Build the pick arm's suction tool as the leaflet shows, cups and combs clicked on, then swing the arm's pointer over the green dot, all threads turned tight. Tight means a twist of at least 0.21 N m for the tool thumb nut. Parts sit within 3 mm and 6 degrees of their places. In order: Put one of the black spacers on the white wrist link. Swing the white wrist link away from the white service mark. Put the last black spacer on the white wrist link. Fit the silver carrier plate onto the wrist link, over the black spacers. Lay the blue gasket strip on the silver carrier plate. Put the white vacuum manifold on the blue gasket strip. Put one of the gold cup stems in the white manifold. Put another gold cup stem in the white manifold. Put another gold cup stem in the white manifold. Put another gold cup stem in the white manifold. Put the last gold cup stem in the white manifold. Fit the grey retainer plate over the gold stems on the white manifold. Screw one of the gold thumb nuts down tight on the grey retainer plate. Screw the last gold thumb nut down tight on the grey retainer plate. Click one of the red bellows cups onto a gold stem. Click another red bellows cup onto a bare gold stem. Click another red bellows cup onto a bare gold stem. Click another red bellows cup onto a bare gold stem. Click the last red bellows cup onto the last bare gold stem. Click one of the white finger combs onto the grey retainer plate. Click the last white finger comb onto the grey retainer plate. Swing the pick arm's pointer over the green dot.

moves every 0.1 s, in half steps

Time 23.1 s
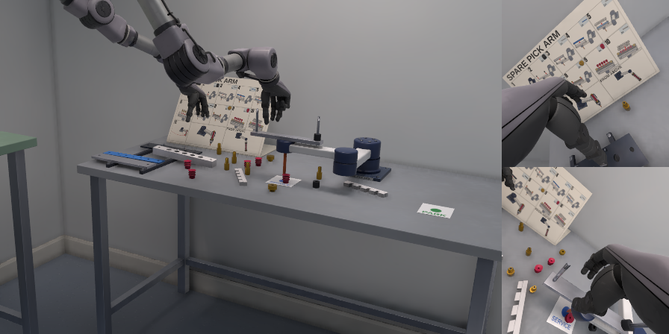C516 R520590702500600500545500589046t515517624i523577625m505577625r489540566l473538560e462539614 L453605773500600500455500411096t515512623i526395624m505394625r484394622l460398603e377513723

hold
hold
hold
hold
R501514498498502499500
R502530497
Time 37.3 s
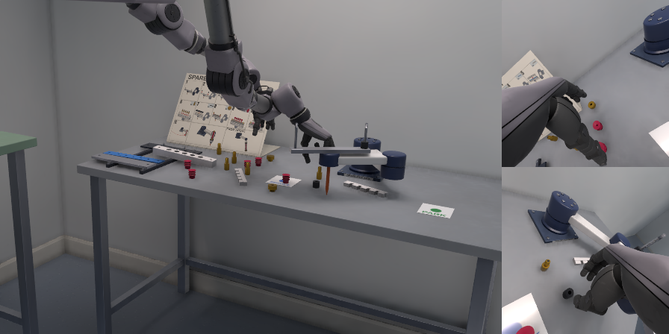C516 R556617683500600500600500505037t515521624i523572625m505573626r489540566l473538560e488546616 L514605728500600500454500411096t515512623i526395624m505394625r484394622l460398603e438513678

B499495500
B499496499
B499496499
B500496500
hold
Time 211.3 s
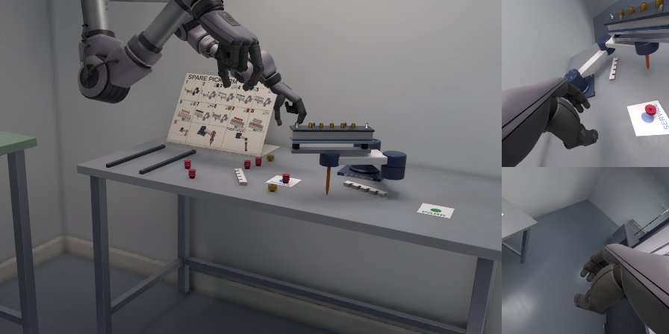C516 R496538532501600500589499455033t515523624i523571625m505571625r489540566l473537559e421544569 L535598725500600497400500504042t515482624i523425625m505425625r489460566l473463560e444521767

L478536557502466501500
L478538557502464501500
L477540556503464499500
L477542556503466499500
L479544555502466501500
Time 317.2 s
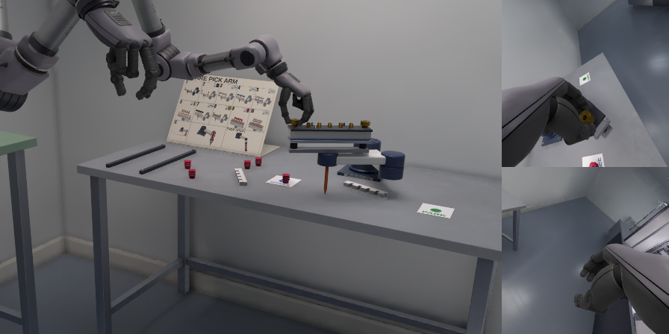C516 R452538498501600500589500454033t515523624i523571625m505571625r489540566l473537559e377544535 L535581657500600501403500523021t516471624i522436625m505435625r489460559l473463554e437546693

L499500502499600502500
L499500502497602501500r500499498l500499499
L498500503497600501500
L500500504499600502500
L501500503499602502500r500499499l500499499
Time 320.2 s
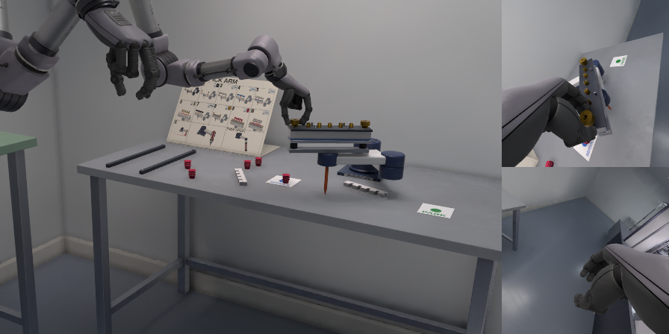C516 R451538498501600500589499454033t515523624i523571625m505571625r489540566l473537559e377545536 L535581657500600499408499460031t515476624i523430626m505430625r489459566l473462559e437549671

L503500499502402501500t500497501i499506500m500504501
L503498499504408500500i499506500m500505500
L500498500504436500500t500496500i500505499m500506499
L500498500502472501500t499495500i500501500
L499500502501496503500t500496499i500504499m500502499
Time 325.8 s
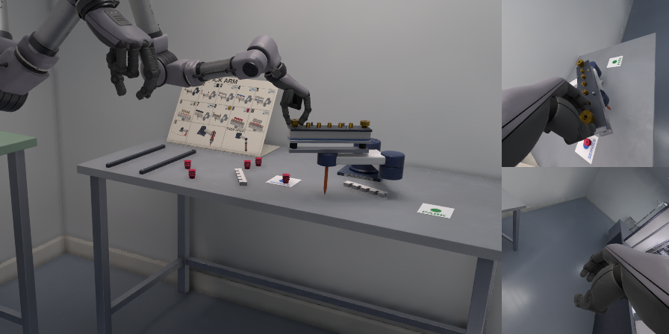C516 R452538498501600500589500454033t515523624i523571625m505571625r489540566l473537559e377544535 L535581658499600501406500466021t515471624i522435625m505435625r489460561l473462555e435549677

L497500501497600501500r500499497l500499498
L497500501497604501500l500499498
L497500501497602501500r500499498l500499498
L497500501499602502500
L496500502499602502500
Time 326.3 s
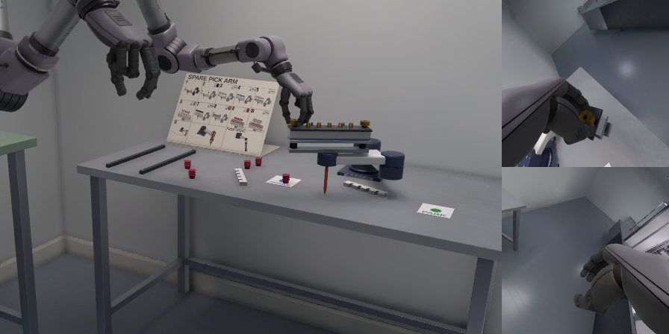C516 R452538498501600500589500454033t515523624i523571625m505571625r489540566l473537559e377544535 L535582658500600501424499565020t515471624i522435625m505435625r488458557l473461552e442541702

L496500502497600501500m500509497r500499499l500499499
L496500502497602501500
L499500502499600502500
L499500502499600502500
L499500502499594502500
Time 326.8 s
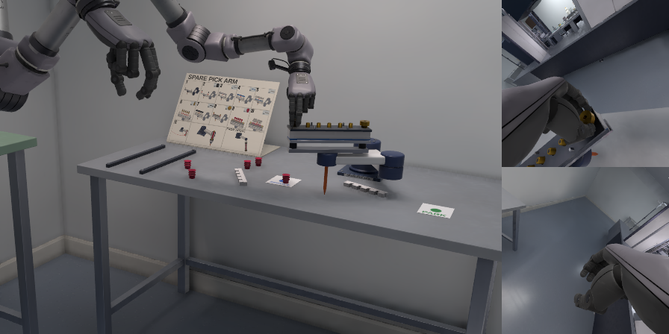C516 R452538498501600500589499454033t515523624i523571625m505571625r489540566l473537559e377545536 L535582658501600500508500600020t515471624i522435625m505436625r488457556l472460551e461532699

L499500502501558503500
L498500499501520503500
Lt502485495i499509497m500507497l500499500
Lt502487497i499508498m500506498r500499500
Lt501489497i499506498m500505498
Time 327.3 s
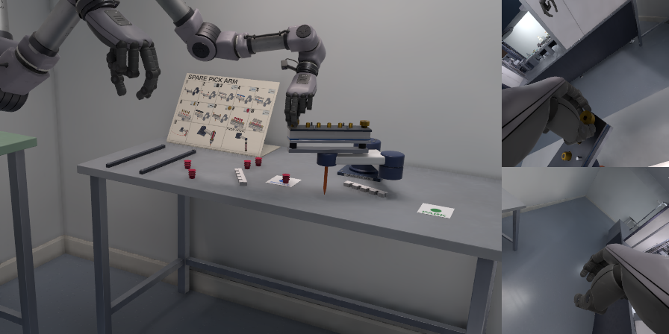C516 R452538498501600500589499454033t515523624i523571625m505571625r489540566l473537559e377544536 L534582658500600500534500594021t515472624i522436625m505436625r488457556l472460551e467531692

L499500502502502501500t500496499i500502499m500502499r500501500
Lt500499500i500499500m500499500r500501500l500501500
L499500502500492500500t500501500
L497500501500476500500i500499500m500499500
L498500499500446500500t500501500i500499500m500499500
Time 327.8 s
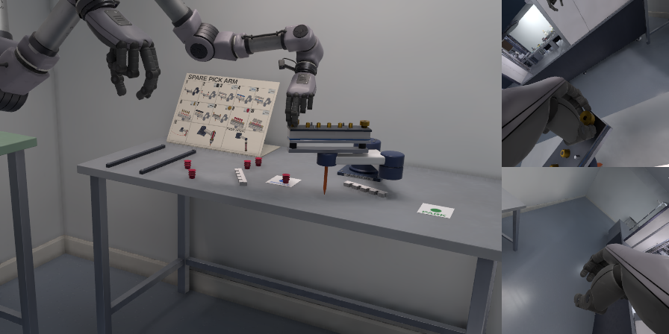C516 R452538498501600500589499454033t515523624i523571625m505571625r489540566l473537559e377544535 L534582658500600500522500598025t514474624i522434625m505434625r488458556l472460551e465531694

L500502500500418500500t500502500i500497500m500497500
L498502499500404500500t500503500
L498500496498400499500t500502500
L500498496499400497500
L501500498499402497500m500499500r500501503l500501503
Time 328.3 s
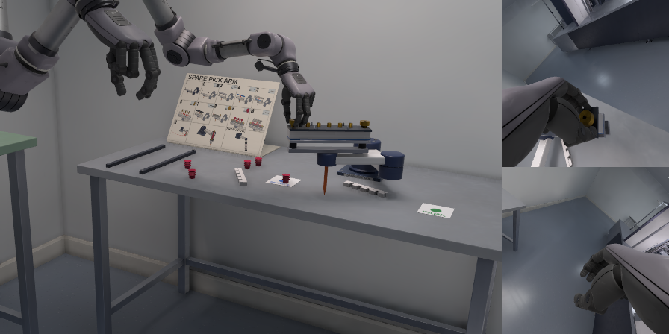C516 R452538498501600500589500454033t515523624i523571625m505571625r489540566l473537559e377544535 L534582658499600501437499578030t514476624i522431625m505431625r488458556l472460551e447537706

L502500497499402497500i500499500r500501505l500501504
L502500497501400498500t501500500m500499500r500500506l500501505
L502498497501400498500m500499500r500501506l500501505
L502498497501402498500r500501505l500501504
L503500499501400498500
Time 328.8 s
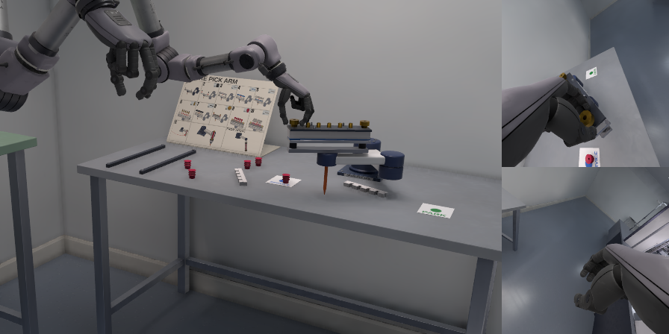C516 R452538498501600500589499454033t515523624i523571625m505571625r489540566l473537559e377544536 L535582658499600499400499498031t515476624i523430625m505430625r489460565l473462558e435548687

L503500499503400499500
L503500499503398499500
L503498499503400499500t500499500i500501500m500502500r500500501l500500501
L503498499504402500500t500496500i500504500m500505500
L503498499503408502500
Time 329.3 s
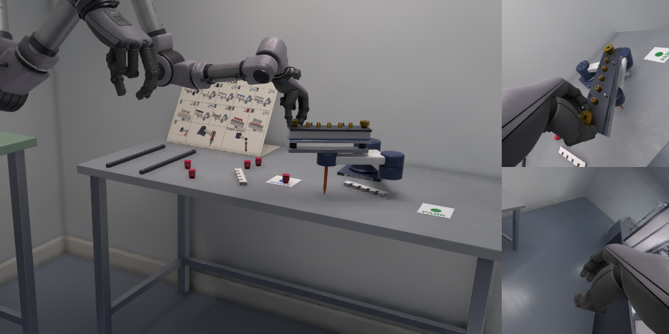C516 R452538498501600500589499454033t515523624i523571625m505571625r489540566l473537559e377545536 L535582658500600499436499424028t515475624i522431625m505432625r489460566l473462560e442548663

L501498498502440501500t500496500i500504500m500505500
L500498500503472499500t500497500i500504500m500501500
L498500499502494501500t500501500i500499500
L500500500500512500500t500493498i500502499m500505498r500500499l500500499
L500502500500548500500t501486496i500506498m500509496r500500497l500500497
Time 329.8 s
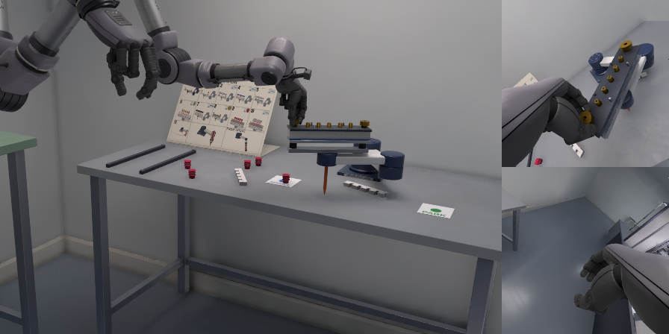C516 R452538498501600500589499454033t515523624i523571625m505571625r489540566l473537559e377544536 L535582658500600500452500412022t515472624i522435625m505434625r489460566l473462559e446546658

L498502499500582500500t501483495i499508498m500510496
L497500501500598500500t501483495r500500497l500500497
L497500501500600500500t501482494i499507498m500510496r500500497l500500498
L497500501498600499500l500500498
L497500501498602499500r500500497l500500498
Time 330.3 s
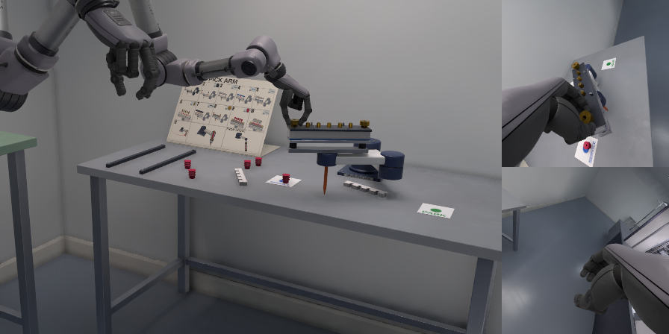C516 R452538498501600500589500454033t515523624i523571625m505571625r489540566l473537559e377544535 L535582657499600500401499484019t516470623i522437624m505435625r489460561l473462555e435549676

L499500502498602499500l500499498
L499500502498602499500t500483495r500499497l500499498
L499500502497602501500
L499500502499600502500r500499498l500499498
L501500503497600501500
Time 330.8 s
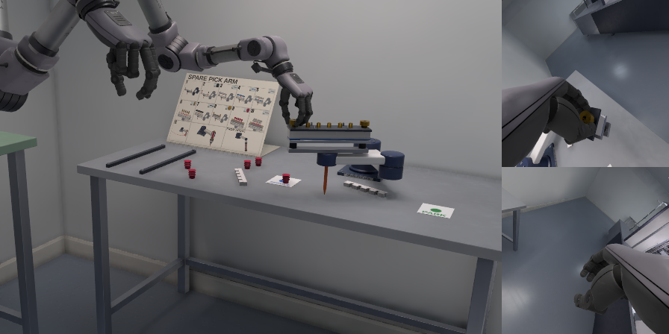C516 R452538498501600500589500454033t515523624i523571625m505571625r489540566l473537559e377544535 L534582658500600501429499571019t516470624i522437624m505435625r488458557l473461552e441541702

L501500503497602501500t499482494r500499498
L501500503497602501500
L501500503497602501500
L502500504499600502500
L502500501499594502500
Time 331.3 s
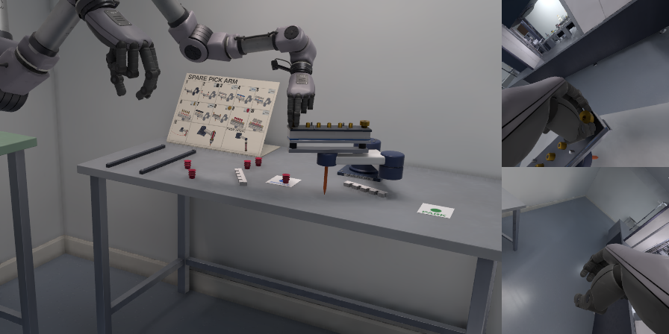C516 R452538498501600500589499454033t515523624i523571625m505571625r489540566l473537559e377545536 L534582658500600501508499600019t516470623i522436624m505435625r488458556l472461551e461532699

L501498498499560502500
hold
hold
Lt500486496i500505499m500509498r500499500l500499499
Lt500492498i500503499m500505498
L500500500500502500500t500497499i500501499m500502499r500501500l500500501
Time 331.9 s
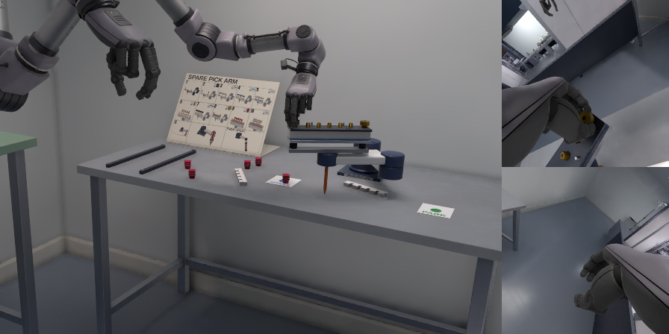C516 R452538498501600500589499454033t515523624i523571625m505571625r489540566l473537559e377544536 L534582658500600500533500594020t515470624i522436625m505434625r488457556l472460551e467531692

Lt500500499i500500499m500500499r500501500l500501501
L500500500500494500500t500500499i500499500m500499500
L500500500500478500500t499500500
L500500500500446500500t499500500i500499500m500499500
L500500500500418500500t500502500i500497500m500497500
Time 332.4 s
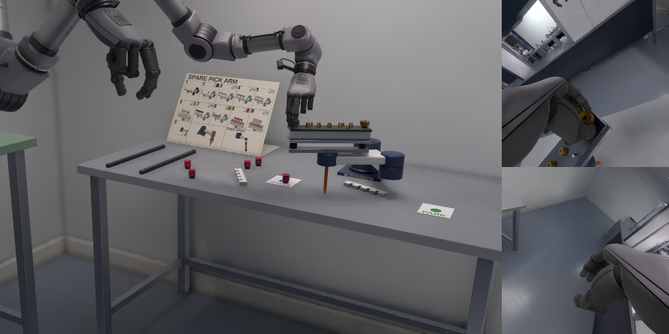C516 R452538498501600500589499454033t515523624i523571625m505571625r489540566l473537559e377544535 L534582658500600500522500598024t515472623i522435624m505433625r488458556l472461552e463532697

L498500499500404500500i500497500
L499500497500400500500t501502500
L499500497499402497500r500500501l500500501
L501500498499400497500t500502501i500499501r500501505l500501504
L501500498499402497500r500502507l500501505
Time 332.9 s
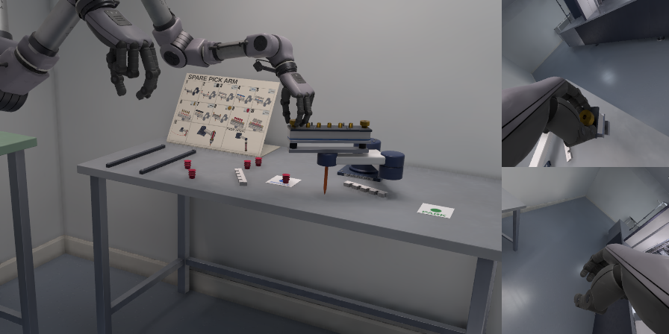C516 R451538498501600500589500454033t515523624i523571625m505571625r489540566l473537559e377544535 L534582658499600500430499572029t515475624i522431625m505430625r488458557l473461553e444539705

L502500497501402498500r500502506l500501505
L502500497501400498500i500499500r500501505
L501500498503400499500l500500502
L501500498503400499500r500500502l500500502
L503500499503400499500
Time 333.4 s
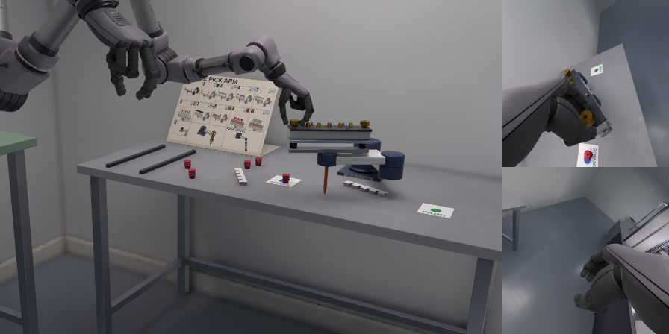C516 R452538498501600500589499454033t515523624i523571625m505571625r489540566l473537559e377545536 L535582658499600499400499497031t515476624i523430625m505430625r489460565l473462558e435549681

L503502499503402499500t500501500r500500501
L503500499503400502500t500498500i500501500m500502500
L501500498503402502500t500495500i500505500m500505500
L502498501504406500500
L500498500503436499500t500496500i500505500m500505500
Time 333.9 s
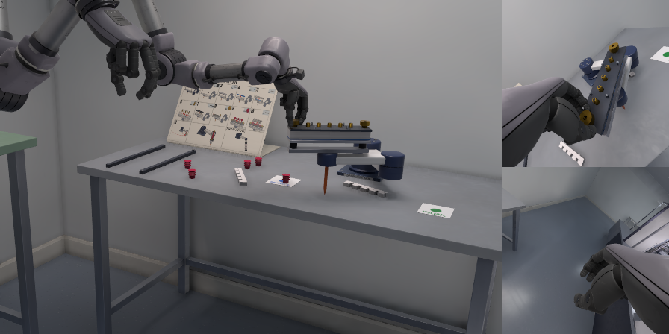C516 R452538498501600500589499454033t515523624i523571625m505571625r489540566l473537559e377545536 L535582658500600499449499414025t515474625i522434625m505434625r489460566l473462560e445546660

L500498500502472501500t500498500i500501500m500501500
L499500502501496503500t501491498i500503499m500504498r500500499l500500499
L500500500502512501500t502483495i499507498m500507497r500500497l500500497
L500502500500546500500t502479493i499509497m500509496
L498500499500582500500m500509496r500500497l500500498
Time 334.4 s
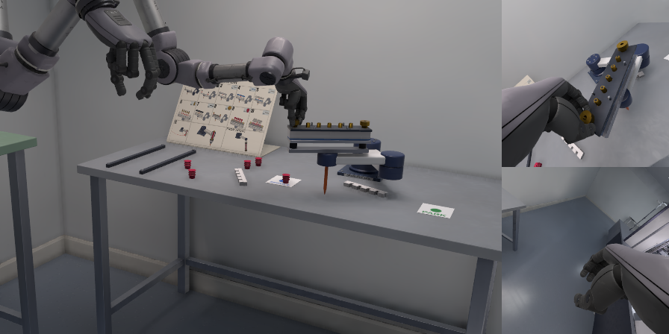C516 R452538498501600500589499454033t515523624i523571625m505571625r489540566l473537559e377544535 L535582657500600500452500412020t515471624i522436625m505435625r489460564l473462558e444547660

L497500501500598500500t501480493i499510497m500511496r500500497l500500498
L499500502500600500500l500500498
L499500502500602500500t501481494r500500497l500500498
L497500501498600499500l500500498
L497500501498600499500r500499497l500499498
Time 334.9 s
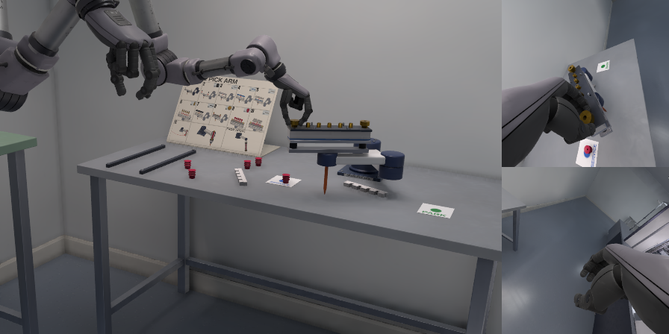C516 R452538498501600500589500454033t515523624i523571625m505571625r489540566l473537559e377544535 L535582657499600501401499485019t515471624i522436625m505436625r489460560l473462555e435549682

L496500502497602501500
L498500503497600501500r500499498l500499498
L498500503497602501500
L499500502499600502500
L499500502499602502500r500499499l500499499
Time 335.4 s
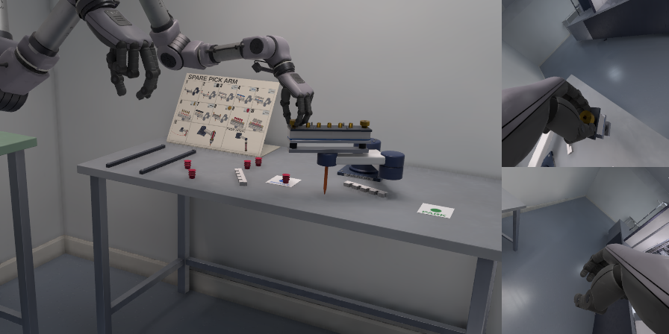C516 R452538498501600500589500454033t515523624i523571625m505571625r489540566l473537559e377544535 L534582658500600501429499571019t515470624i522436625m505435625r488459557l472461552e445539705

L498500503497604501500
L498500503497602501500
L501500503499600502500
L501500503501596503500
L500498500498558503500
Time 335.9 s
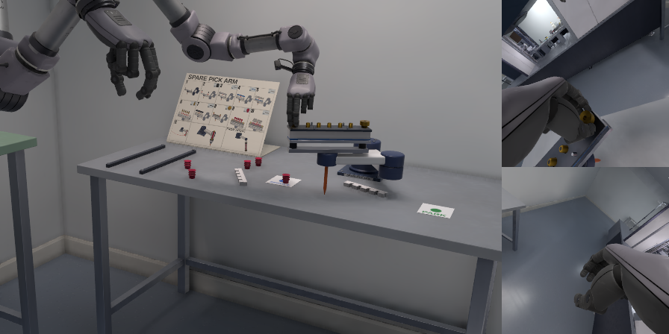C516 R452538498501600500589499454033t515523624i523571625m505571625r489540566l473537559e377545536 L534582658501600500525500597019t515470624i522436625m505436625r488458556l472460551e464532695

L498498499499522502500
hold
hold
L500500500501502503500t500485495i500506498m500508497r500499500
Lt500495499i500502500m500503499
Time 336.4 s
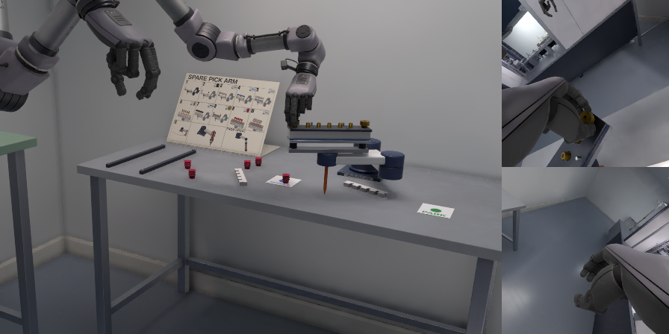C516 R452538498501600500589499454033t515523624i523571625m505571625r489540566l473537559e377544536 L534582658500600500534500594019t515471624i522437625m505436625r488458556l472460551e467531692

L500500500500492500500t500501500i500499500m500499500r500501500
L498500499500476500500r500501500
L498500499500446500500i500499500m500499500
L500502500500416500500t501500500i500499500m500499500
L498502499500402500500t501502500i500497500m500497500
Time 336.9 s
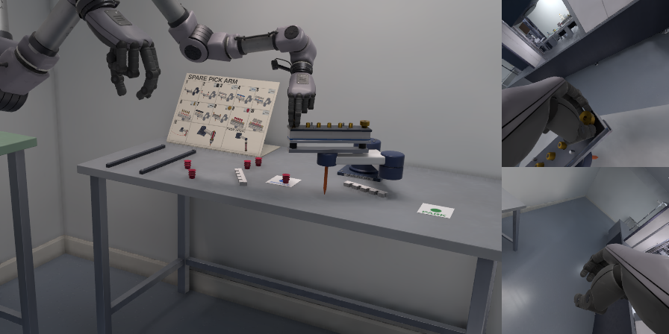C516 R452538498501600500589500454033t515523624i523571625m505571625r489540566l473537559e377544535 L534582658499600500497500600024t515473624i522434625m505433625r488458556l472460551e459533701

L498500499500400500500t501504500i500496500m500496500
L501500498501400498500t500503500
L502500497499400497500m500499500r500501504l500501503
L500500496499398497500r500501505l501502505
L501500498501402498500r500502506l501502506
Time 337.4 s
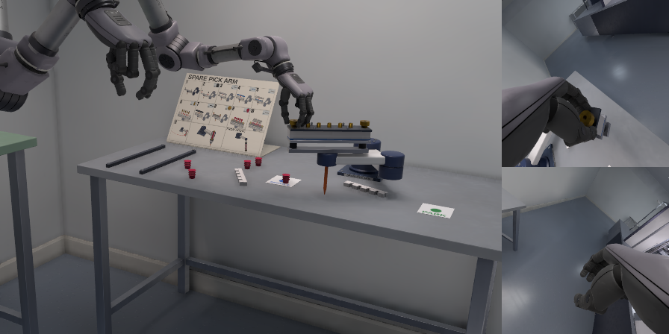C516 R452538498501600500589500454033t515523624i523571625m505571625r489540566l473537559e377544535 L534582658499600500418499557031t515476624i523430625m505430625r488459559l473461554e441542701

L503500499501398498500r500501506l500501505
L501500498503398499500
L501500498503400499500r500500503l500500502
L503500499503400499500
L503500499503400499500
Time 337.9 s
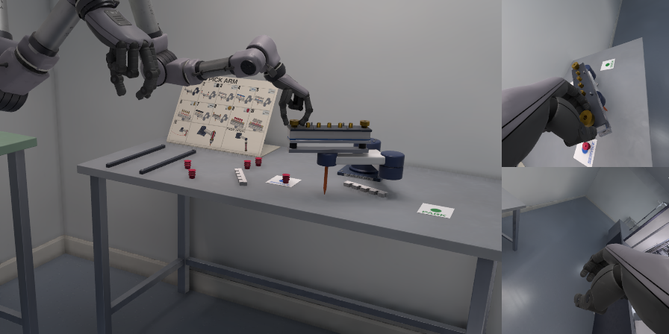C516 R452538498501600500589499454033t515523624i523571625m505571625r489540566l473537559e377545536 L535582658500600499405499467031t515476624i523430625m505430625r489460566l473462559e435550676

L503500499504400500500
L503500499503400502500
L503500499502406501500
L500498500503442499500
L498498499503480502500
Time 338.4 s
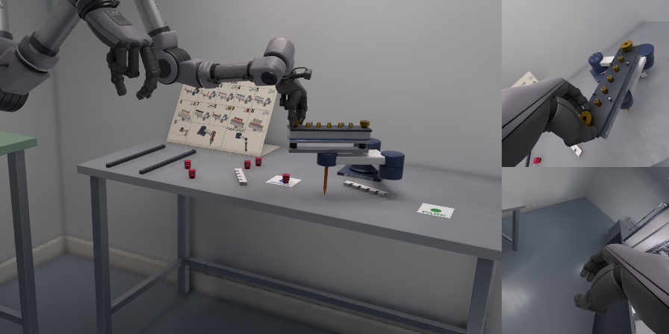C516 R452538498501600500589499454033t515523624i523571625m505571625r489540566l473537559e377545536 L536582658501600499459500409031t515476624i523430625m505430625r489460566l473462559e447545658

hold
Lt500498500i500501500m500502500
Lt500495500i500504500m500505500
Lm500505500
Lt500496500i500504500m500505500
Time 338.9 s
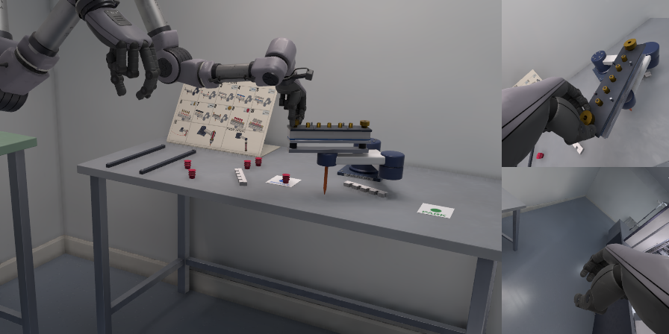C516 R452538498501600500589499454033t515523624i523571625m505571625r489540566l473537559e377544536 L535582658500600500460500408024t515473624i522433625m505434625r489460566l473462559e447545657

Lt500501500i500504500m500501500
Li500505500
Lt500492498i500503499m500505498
Lt502476492i499510496m500512495r500499498l500500498
Lt503469489i499514495m500515494r500500497
Lt503472489r500500497l500500497
L500500500500506500500m500515494r500500497
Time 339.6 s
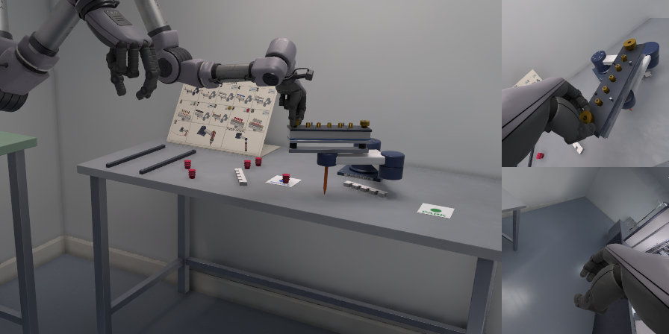C516 R452538498501600500589499454033t515523624i523571625m505571625r489540566l473537559e377544536 L535582658500600500460500408019t515470624i522436625m505436625r489460563l473462557e447545657

L500500500500542500500t502473490r500500497l500500498
L500500500498582499500r500500497l500500498
L497502501498600499500t503472489i499514495m500515493r500499497l500500498
L497500501500604500500t503469487i499515494m500517492r500499497l500499498
L497500501500602500500t504466485i499516494m500518492l500499498
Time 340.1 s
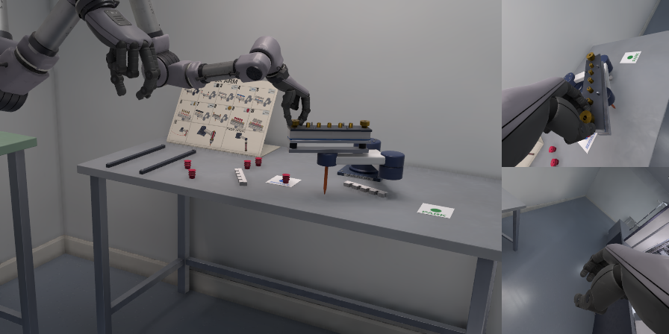C516 R452538498501600500589500454033t515523624i523571625m505571625r489540566l473537559e377544535 L535582657499600500411499455019t515470624i522437625m505436625r488459558l473462554e437549671

L497500501498602499500i499517494r500499498l500499498
L497500501498604499500l500499498
L497500501498602499500r500499499
L499502502497602501500
L498502503497604501500t503468486i499515494m500517492r500499499l500499499
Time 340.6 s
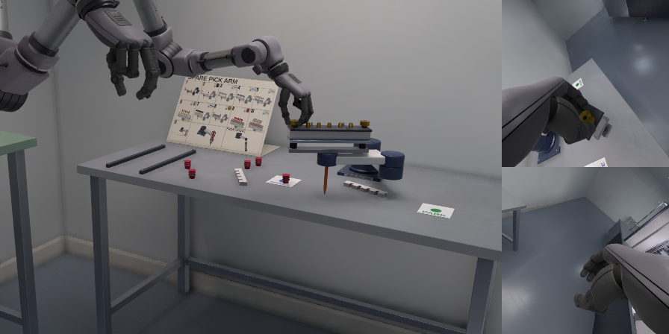C516 R452538498501600500589500454033t515523624i523571625m505571625r489540566l473537559e377544535 L535582658500600501412499548018t515470624i522437625m505436625r488458556l472461551e439544698

L498500503499602502500t503469487i499515495
L498502503499600502500
L499502502498602503500t503470488i499515495m500516493
L499500502498602503500
L499500502497588501500t501471488
